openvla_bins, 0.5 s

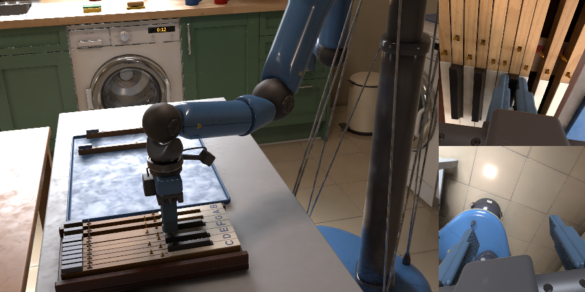R 332 -300 2050, 2 91 42, 71 -31 63, 94. L -102 159 1065, 2 91 42, -23 -40 88, 11. Base. Camera 658, -2 -91 -42

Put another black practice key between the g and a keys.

128 128 128 128 128 128 255 128 125 126 128 128 128 70 128 128 128
